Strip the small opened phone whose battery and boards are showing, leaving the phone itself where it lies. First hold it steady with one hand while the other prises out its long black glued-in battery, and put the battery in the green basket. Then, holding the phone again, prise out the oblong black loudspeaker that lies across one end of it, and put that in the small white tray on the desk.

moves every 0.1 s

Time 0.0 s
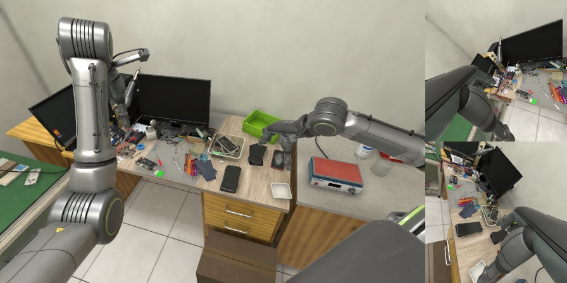C541 R552629380500600500453500588114t518487647i525624648m505625649r485625645l467623622e640587318 L432583379500600500547500412114t518513647i525376648m505376649r485375645l467377622e437595303

R500499498 L500499498
Rm500498500
Ri497500500m500477498r500488501l500497501
Ri495500500m500448482r500451492l502474508
Ri494500499m502436454r502430465l507437495
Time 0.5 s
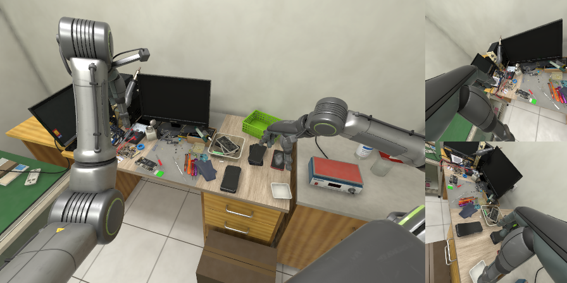C541 R552629380500600500453500588099t518487647i521623648m504585639r485592643l468607628e640587318 L432583379500600500547500412114t518513647i525376648m505376649r485375645l467377622e437595303

Rm503453449r503440437l509428462
Rm502480464r503472444l505455445
Rl502487455
Rm500498492l500502484
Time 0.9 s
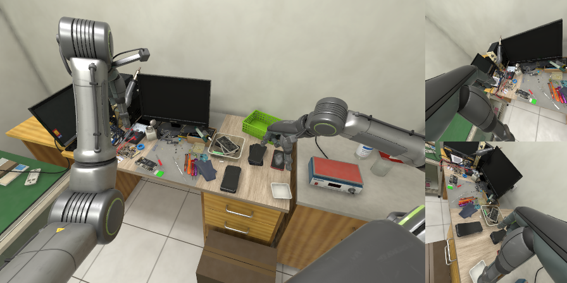C541 R552629380500600500453500588081t518487647i519619649m507552594r488548581l474546577e640587318 L432583379500600500547500412114t518513647i525376648m505376649r485375645l467377622e437595303

Rm500500494r500500498l501500497
Rl501500498 Lt508496502i500496499m500499500
Lt544469501i502482492m500489498r500496499l500499500
Lt568433484i504466480m500473495r498486495l497495497
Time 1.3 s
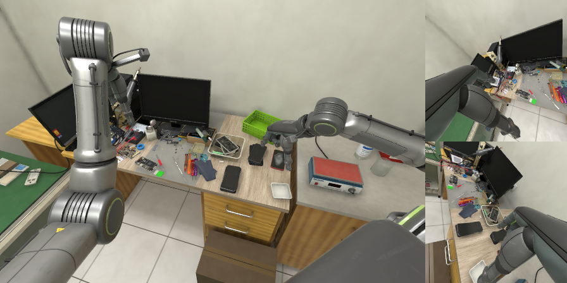C541 R552629380500600500453500588081t518487647i519619649m507552589r488548579l475547572e640587318 L432583379500600500547500412112t546497649i526366644m505369648r485372644l467377622e437595303

Rl500500498 Lt560403460i506460471m500459486r496465483l492488492
Lt513397444i505471476m500457476r495465480l488481484
Lt479425455i503485485m501476484r496471479l489480480
Lt477465479i501494494m501488489r498489491l494493492
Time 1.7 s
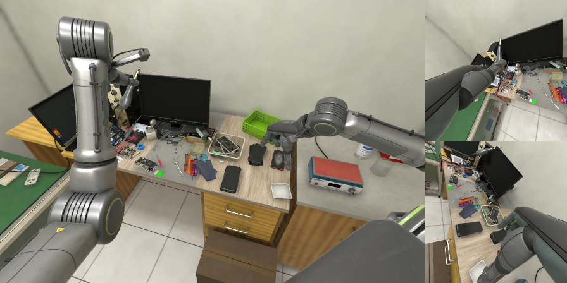C541 R552629380500600500453500588081t518487647i519619649m507552589r488548579l474547571e640587318 L432583379500600500547500412043t582389596i531332619m505324628r480335624l455359608e437595303

Lt487490496i501499498l498497496
L499499498t496505508i502510510m500531519r501516513l500504504
Lt490514516i503522519m500599517r504573524l503526517
Lt481521519i502529521m501626469r508617489l513578512
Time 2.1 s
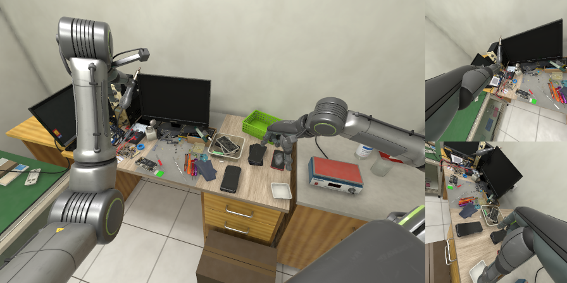C541 R552629380500600500453500588081t518487647i519619649m507552589r488548579l474547571e640587318 L432583379500600500547500412002t564389603i534346632m505391650r482378644l455373617e437595303

Lt472519513i502522514m501592434r507602439l520595471
Li500513507r505551431l514566445
Lt489504498i500510505r501508459l509522453
Lt497503499m500500492l503501482
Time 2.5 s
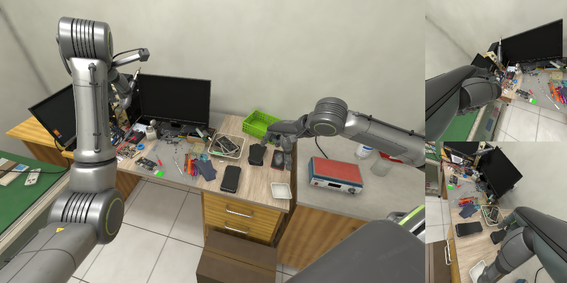C541 R552629380500600500453500588081t518487647i519619649m507552589r488548579l474547571e640587318 L432583379500600500547500412000t539403611i535367644m506453582r488457575l473456570e437595303

Lt500504501m500499493r500498494l502499494
Lm500499495l501499495
Lr500500497l500499497
Lr500500499l500500498
hold
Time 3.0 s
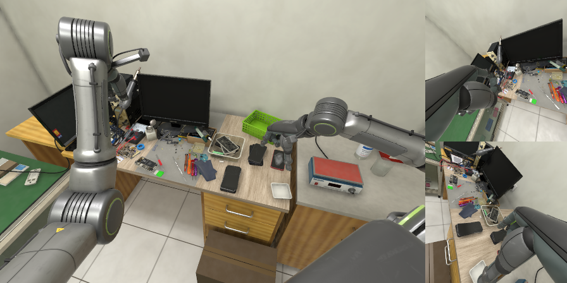C541 R552629380500600500453500588081t518487647i519619649m507552589r488548579l474547571e640587318 L432583379500600500547500412000t539407612i535369645m506452576r488455570l474456565e437595303

hold
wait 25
R490498504500499501500t500506501i499498500 L490501503501501499500
R479498510501497501500t500510501i499495500 L479504509501503497500
R462498518501494502500t500512501i500493500 L464511517502505496500
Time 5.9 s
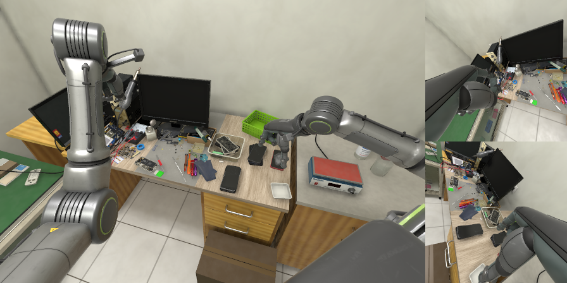C541 R547629383499600500451499587069t518495648i518611651m507552588r488548579l474547571e636592320 L428584382501600501546500411000t539407612i535369645m506452576r488455570l474456565e433595303

R450498523500493503500t500511500i500496498 L455519524504506495500
R441497527500492503500t500511500 L453529528506506497500
R439496527500491502500t500511500i500496499 L458537530508506499500
R438496527500491502500t500511500i500493500 L468545529510505502500
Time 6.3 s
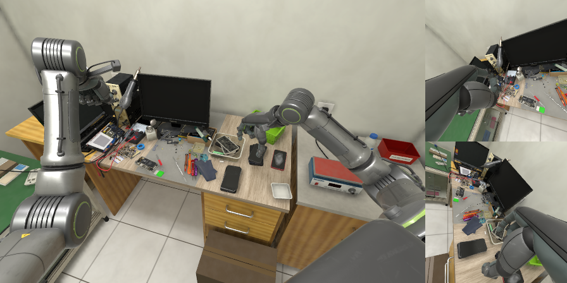C542 R529628392496600499443498582053t518509648i518607649m507552588r488548579l474547571e615612330 L414594392504600506539504408000t539407612i535369645m506452576r488455570l474456565e421597301

R438496526500491502500t500511500i500490500 L476550529512504504500
R438496526500492502500t500509500i500490500 L482554527513503506500
R437496526500492501500t500502500i500490500 L485556527513503508500
R437496525500492500500t500502500i500495500 L487557526513503509500
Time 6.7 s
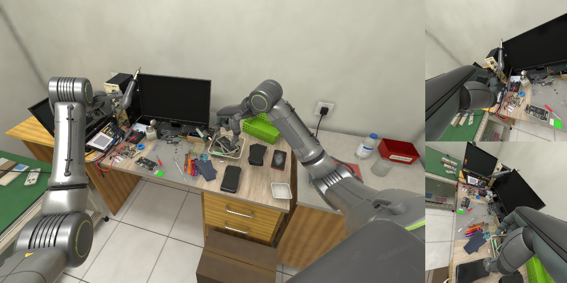C541 R508628401494600497435498576038t518517648i518594649m507552588r488548579l474547571e586623340 L407612403498598519534518408000t539407612i535369645m506452576r488455570l474456565e420607295

R436495525500492500500t500499500i500499500 L488556524513502509500
R436495524500492500500t500511499i500490499m500500498r500500498l500500499 L490549519512502508500
R436495524500493500500t499500500i500498500m501500500r500501500l501500500 L494539513510502506500
R437495523500493500500t500504500i500495500 L497523507
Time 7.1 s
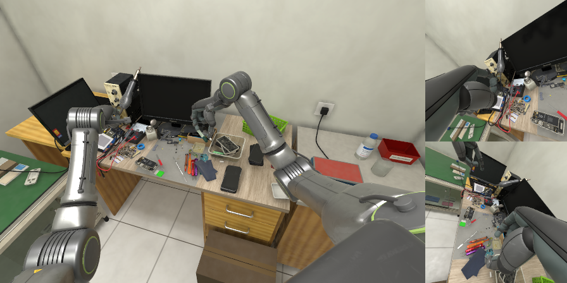C542 R486627410495600495428499569031t518522648i518589649m508552588r488548578l475547570e560623347 L404628410490595530530532410000t539407612i535370645m506452576r488455570l474456565e423615290

R437495523501493500500t500496500i500504500m500500501r500500501
R436495523501493499500 L500502500502500501500
R436495523501493499500t500498500
R435495522501493499500
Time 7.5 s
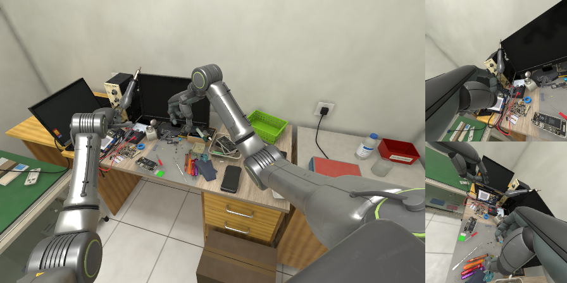C542 R464625418496600494422501562035t518519648i518592649m507552588r488548579l475547571e537616352 L404630411489594532529534411000t539407612i535370645m506452576r488455570l474456565e424616289

R435495521502493499500
R435494519502493499500
R436493518503494499500
R440493516503494500500
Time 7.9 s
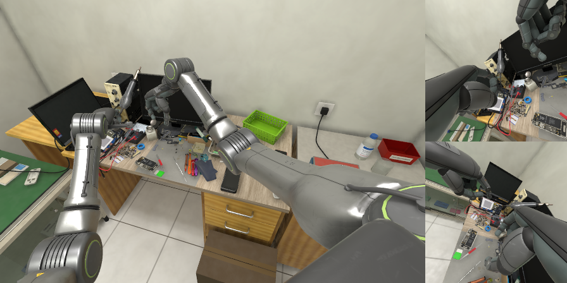C542 R442624425499600494416502555035t518519648i518592649m507552588r488548579l475547571e518602355 L404630411489594532529534411000t539407612i535370645m506452576r488455570l474456565e425616289

R443494513504495500500
R448494510504495500500
R453494508504496500500
R461494506504497500500
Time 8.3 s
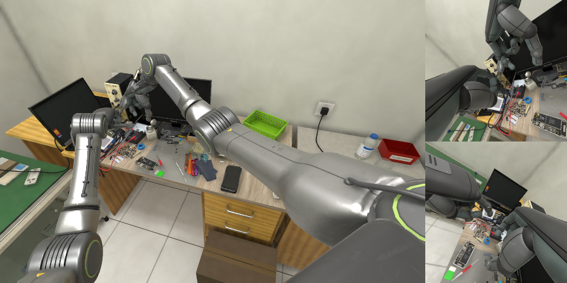C542 R426623429500600496413502550035t518519648i518592649m507552588r488548579l475547571e502585356 L404630411489594532529534411000t539407612i535370645m506452576r488455570l474456565e425617289

R470495503504498501500
R481496501504499501500
R492497500
hold
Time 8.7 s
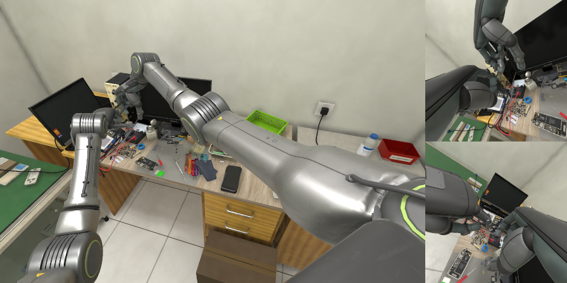C542 R417621430500600500412500548035t518519648i518592649m507552588r488548579l475547571e495575355 L404630411489594532529534411000t539407612i535370645m506452576r488455570l474456565e425617289

R502499498
hold
hold
hold
hold
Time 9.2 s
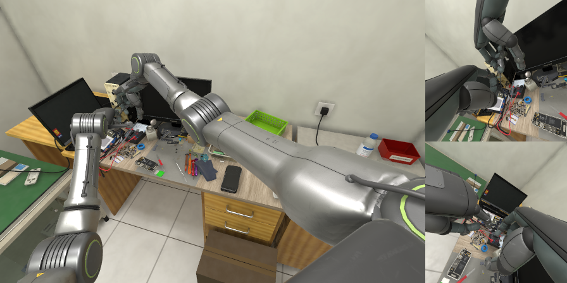C542 R417622430500600500412500548035t518519648i518592649m507552588r488548579l475547571e495575355 L404630411489594532529534411000t539407612i535370645m506452576r488455570l474456565e425617289

L500498498
L500497497
hold
hold
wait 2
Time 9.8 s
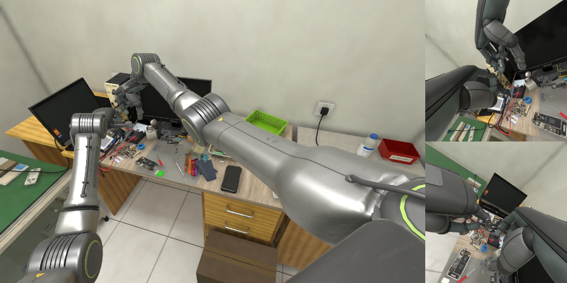C542 R417622431500600500412500548035t518519648i518592649m507552588r488548579l475547571e495575355 L404630410489594532529534411000t539407612i535370645m506452576r488455570l474456565e425617289

R501501497 L500501498
R501505497e496498500 L500506498e497504502
R501511496e496504500 L500512498e497510502
R501518496e497512500 L500518499e497516503
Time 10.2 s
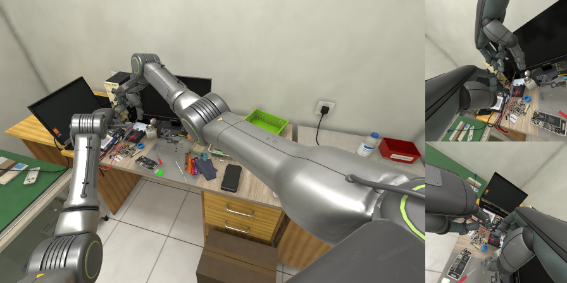C541 R417622431500600500412500548035t518519648i518592649m507552588r488548579l475547571e495575355 L404630410489594532529534411000t539407612i535370645m506452576r488455570l474456565e425617289

R501523497e497515500 L500523499e498520502
R502528497e497518500 L500528499e498523502
R502529497e497519500 L500530499e498524501
R502527496e497519500 L501527499e498523502
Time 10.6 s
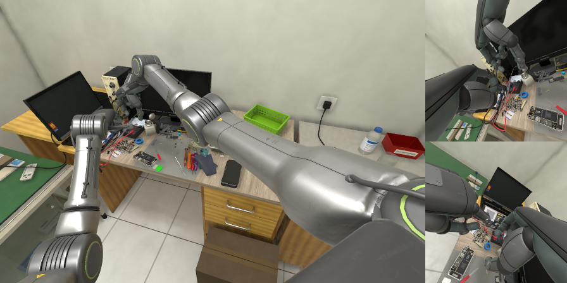C542 R417623431500600500412500548035t518519648i518592649m507552588r488548579l475547571e495575355 L404631410489594532529534411000t539407612i535370645m506452576r488455570l474456565e425617288

R501525496e497518500 L501525498e498523502
R501524496e497517500 L501524498e498523502
R502524497e497517500 L500525498e498523502
R502523497e497517500 L500524499e497522502
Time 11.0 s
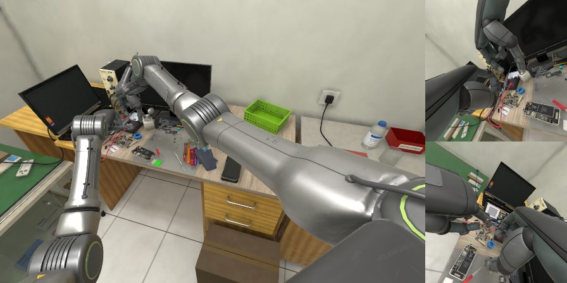C542 R417624431500600500412500548035t518519648i518592649m507552588r488548579l475547571e495575355 L404632410489594532529534411000t539407612i535370645m506452576r488455570l474456565e425617288

R502522497e497517500 L500523499e497522503
R501524497e497518500 L500524499e497522502
R501524496e497518500 L500524498e497523502
R501524496e497518500 L500524498e497523502
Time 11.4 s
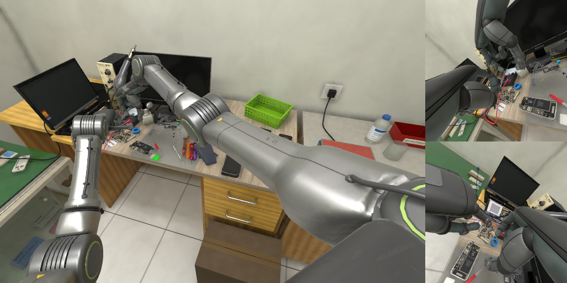C542 R417623431500600500412500548035t518519648i518592649m507552588r488548579l475547571e495574355 L404632410489594532529534411000t539407612i535370645m506452576r488455570l474456565e425616288

R501524496e497519500 L500524498e498523502
R502524497e497518500 L500524499e498523502
R502525497e497519500 L500525499e498523502
R502524497e497518500 L500524499e498523502
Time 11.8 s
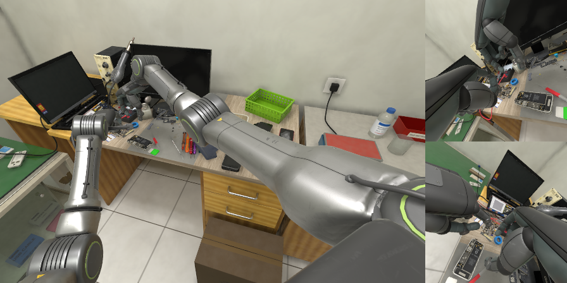C542 R417624431500600500412500548035t518519648i518592649m507552588r488548579l475547571e495574355 L404632410489594532529534411000t539407612i535370645m506452576r488455570l474456565e425616289

R501524497e497518500 L500524499e498523502
R501524497e497519500 L500524499e498523502
R501524497e497519500 L500524499e498524502
R502525497e497520500 L500525498e498524502
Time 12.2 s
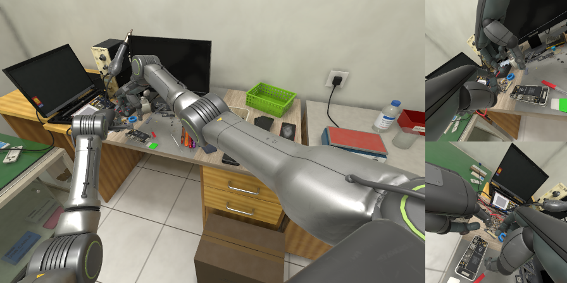C542 R417623431500600500412500548035t518519648i518592649m507552588r488548579l475547571e495574355 L404631411489594532529534411000t539407612i535370645m506452576r488455570l474456565e425616289

R502524497e497520500 L500525498e498524502
R502524497e497520500 L500525498e498524502
R501524497e497520500 L500525499e498524502
R501524497e497520500 L500525499e498524502
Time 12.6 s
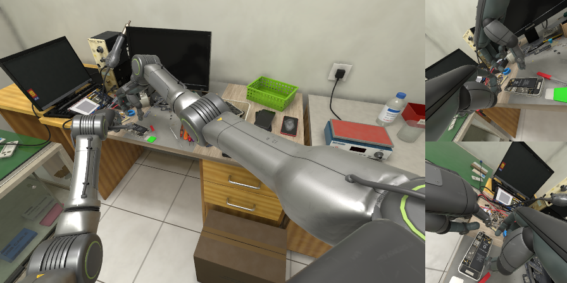C542 R417623431500600500412500548035t518519648i518592649m507552588r488548579l475547571e495574355 L404631410489594532529534411000t539407612i535370645m506452576r488455570l474456565e425616289

R501522497e497519500 L500522499e498523503
R501518497e498518501 L500518499e498521503
R502513497e498512501 L500512499e498515503
L501507499
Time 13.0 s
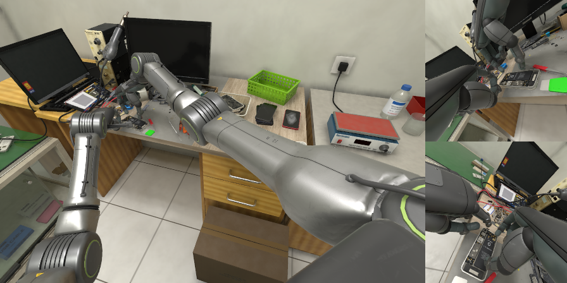C542 R417622431500600500412500548035t518519648i518592649m507552588r488548579l475547571e495574355 L404630410489594532529534411000t539407612i535370645m506452576r488455570l474456565e425616289

hold
hold
hold
hold
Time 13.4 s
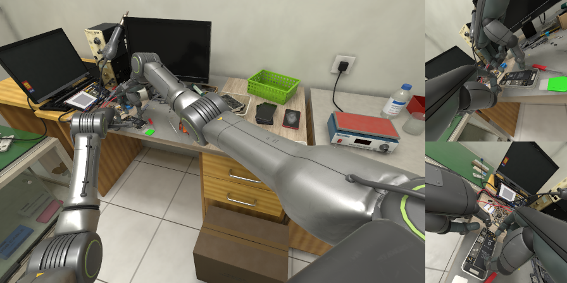C542 R417622431500600500412500548035t518519648i518592649m507552588r488548579l475547571e495575356 L404630411489594532529534411000t539407612i535370645m506452576r488455570l474456565e425616289

R501502496 L501505498
R502503495 L503509497
R503505495 L503511497
R504505495 L502509498
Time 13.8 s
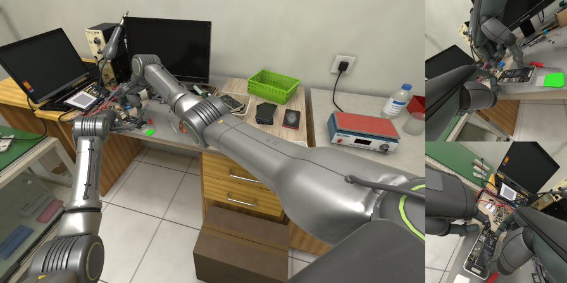C542 R417623430500600500412500548035t518519648i518592649m507552588r488548579l475547571e495577355 L405633410489594532529534411000t539407612i535370645m506452576r488455570l474456565e426618288

R504505495 L500507498
R503506495 L500506498
hold
R501501497 L500503499
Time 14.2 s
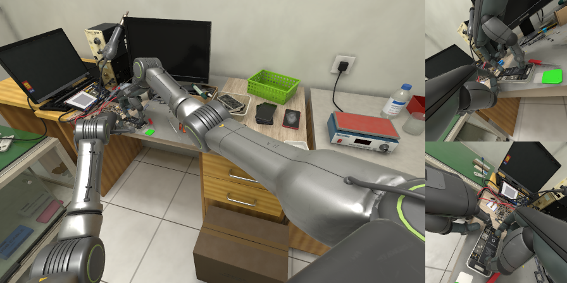C541 R418625430500600500412500548035t518519648i518592649m507552588r488548579l475547571e496580355 L405634410489594533529535411000t539407612i535368644m506452576r488455570l474456565e426619288

hold
Li499502500
hold
Li499503501
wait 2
R502498497 Li500504501
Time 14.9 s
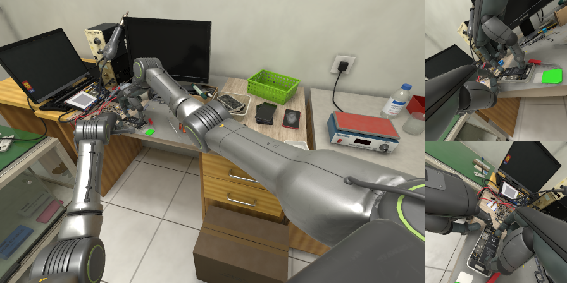C541 R418625430500600500412500548035t518519648i518592649m507552588r488548579l475547571e496580355 L405635410489594533529535411000t539407612i534368644m506452576r488455570l474456565e426619288

R502497496
Li500504502
Li499504502
hold
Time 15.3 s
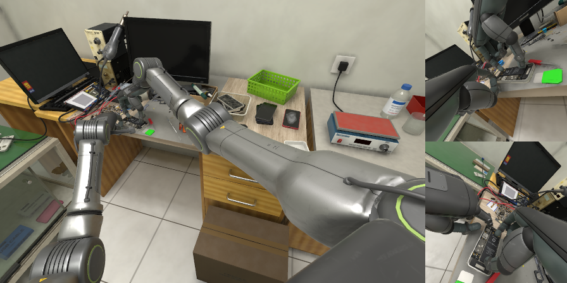C541 R418625429500600500412500548035t518519648i518592649m507552588r488548579l475547571e497581355 L405635410489594533529535411000t539407612i534368644m506452576r488455570l474456565e426619288

hold
R500501499 Li499505502
R500502500500501500500
R500503500 Li500505502
R500503499
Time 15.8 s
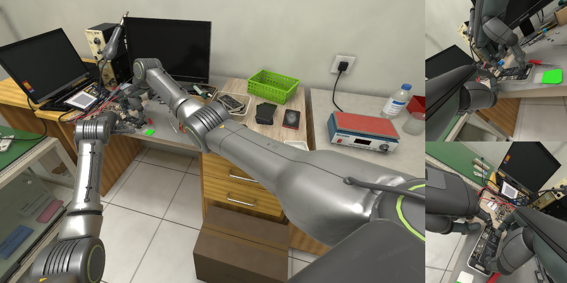C541 R418625429500600500413500549035t518519648i518592649m507552588r488548579l475547571e496581355 L405634410489594534529535411000t539407612i534369644m506452576r488455570l474456565e426619288

hold
R501502498
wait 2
R501503498t500497500i499504501 L500502499
Rt500496500i499505501
Rt500495500i499506501
Ri500507500
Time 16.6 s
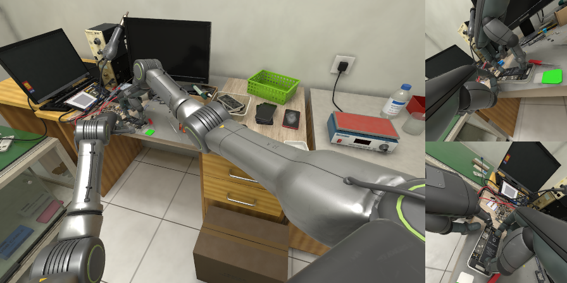C541 R418626430499600500413499549037t518517648i518593649m507552588r488548579l475547571e496581355 L404634410489594533529535411000t539407612i534369644m506452576r488455570l474456565e426619288

R501504498
Rt500496500
R501503498i500501500 Li499505501
Rt501495500
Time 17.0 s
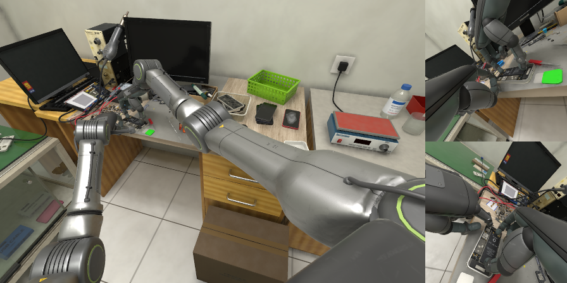C541 R418626430499600500413499549040t518517648i518598649m507552588r488548579l475547571e496580355 L405634410489594534529535411000t539407612i534369644m506452576r488455570l474456565e426619288

hold
Ri501500500
Li500506502
R502503498500500499500
Rt500499500i500497500
Ri500495500 Li499506503
R502504497499500499500
Rt500502500i500498500
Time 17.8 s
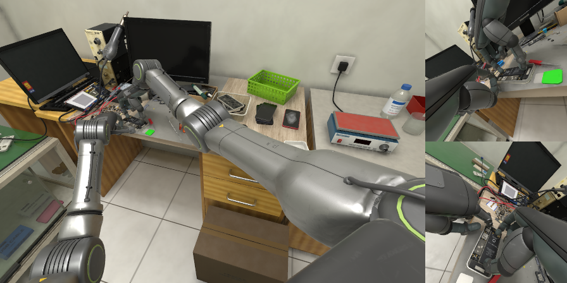C541 R417626430499600501413499549041t518516648i518596649m507552588r488548579l475547571e496580355 L405634410489594534529535411000t539407612i534370645m506452576r488455570l474456565e426619288

Rt500506500i500495500m500500498r500500498l500500498
Rt501510499i501491499m500500496r500500496l500500497
Rl501500497
Rm500500496r500500496l501501497 Li500505501
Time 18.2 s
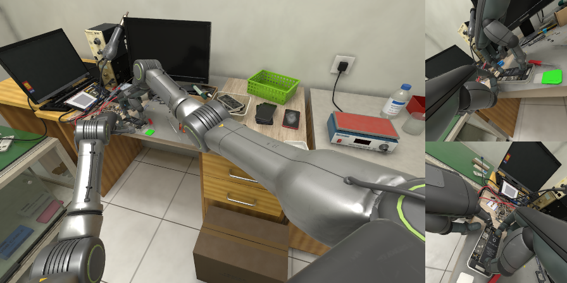C541 R417626430500600500413500549039t518517648i518594649m507552585r488548576l475547568e496580355 L405634411489594534529535411000t539407612i534370645m506452576r488455570l474456565e426619288

R501503498m500500496r500500497l501501497
Rm500500496r500500497l500500497
Rm500500496r500501497l500500497
Rm500500496r500501497
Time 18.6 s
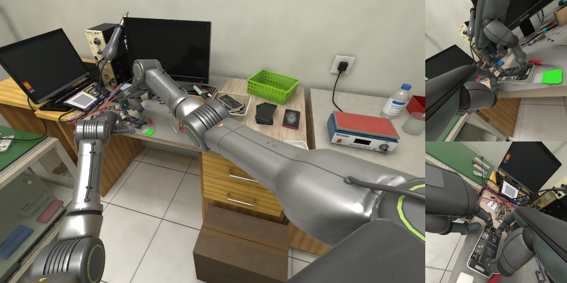C541 R417626430500600500413500549039t518517648i518594649m507552580r488548572l475547565e495579355 L405634411489594534529535411000t539407612i534370644m506452576r488455570l474456565e426619288

Rr500501497l500501497
Rm500500497r500501497
hold
Rm500501498r499501498l500501499 Li500504502
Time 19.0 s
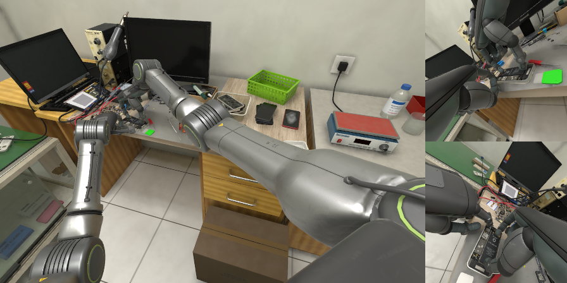C541 R417626430500600500413500549039t518517648i518594649m507552576r489549568l474548562e495579355 L404634411489594534529535411000t539407612i534370644m506452576r488455570l474456565e426619288

Rt501511499i501491499r499502499
R501504498t501512499i501490499r499502499l500501499
Rr500502499
hold
